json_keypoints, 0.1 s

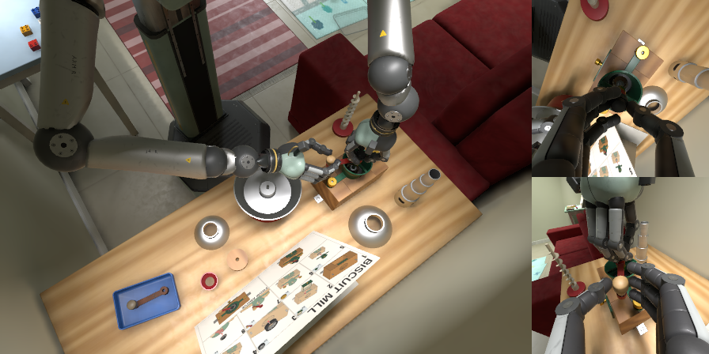R 600 -36 191, 52 80 -31, 84 -55 0, 22, tips 0 -21 145, 23 19 146, 0 19 147, -23 19 146. L 653 37 193, 0 -1 -100, 95 33 0, 20, tips 0 17 144, 23 -8 143, 0 -21 148, -23 -5 142. Base. Camera 741 -426 977, -26 28 -92, 70 72 2
{"right": {"points": [537.2, -131.1, 227.8, 582.2, -24.1, 190.8, 617.5, -47.3, 190.7], "thumb": [0.0, -20.7, 144.8], "index": [23.0, 18.6, 146.2], "middle": [0.0, 19.2, 147.1], "ring": [-23.0, 19.1, 146.4]}, "left": {"points": [653.3, 38.8, 313.4, 672.2, 43.8, 193.3, 634.3, 30.7, 193.5], "thumb": [0.0, 17.0, 143.7], "index": [23.0, -8.1, 143.3], "middle": [0.0, -20.9, 147.6], "ring": [-23.0, -5.3, 142.2]}, "base": [0.0, 0.0, 0.000]}

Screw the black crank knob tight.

{"right": {"points": [536.8, -130.4, 228.5, 582.3, -23.7, 191.4, 616.7, -46.4, 191.4], "thumb": [0.0, -20.5, 144.7], "index": [23.0, 19.0, 146.3], "middle": [0.0, 18.9, 147.1], "ring": [-23.0, 19.6, 146.0]}, "left": {"points": [651.6, 42.1, 313.2, 663.5, 40.1, 193.2, 639.1, 44.0, 193.3], "thumb": [0.0, 2.2, 137.5], "index": [23.0, -6.7, 142.9], "middle": [0.0, 2.1, 139.1], "ring": [-23.0, -7.3, 143.2]}, "base": [0.0, 0.2, 0.001]}
